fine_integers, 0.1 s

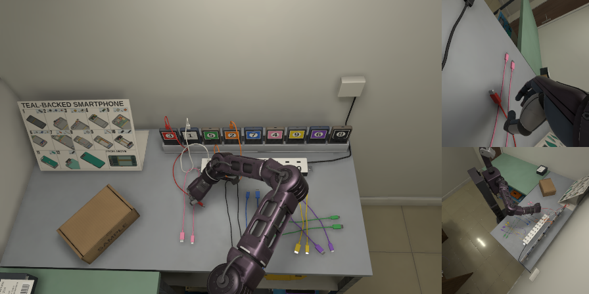R 304 -470 50, 42 -14 -90, 30 95 -1, 12, tips 14 22 91, 14 57 92, 6 36 62, -8 34 55, -18 33 50. Base. Camera -31 -23 1240, 22 -47 -85, -95 -30 -8
30449,-47007,5011,4035,26580,-1070,1250,1438,2172,9096,1415,5743,9158,556,3621,6208,-804,3395,5499,-1778,3262,4994,0,0,0

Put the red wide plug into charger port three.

29779,-46672,2540,3523,27018,-765,1285,1444,2178,9102,1358,5722,9144,557,3622,6218,-803,3384,5424,-1734,3273,4928,-15,-5,2
